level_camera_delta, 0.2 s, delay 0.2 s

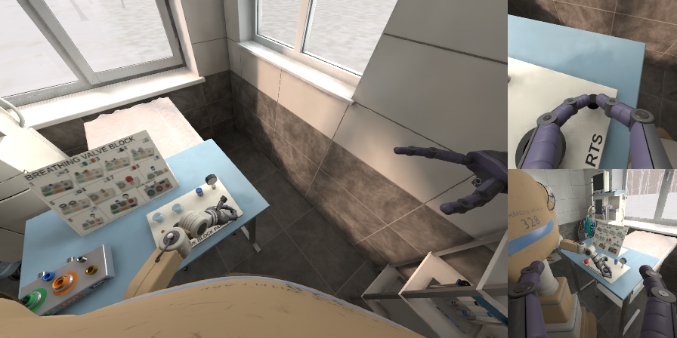R 321 260 192, -98 19 6, 8 12 99, 126, tips 0 -74 146, 0 74 147. L -98 691 318, 37 75 54, 83 0 -56, 5, tips 0 12 145, 0 -10 146. Base. Camera 729, 0 78 62, 100 0 0

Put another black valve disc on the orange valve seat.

R500500499500500500500 L422471460500475500495t500493497i500512495 B500500500
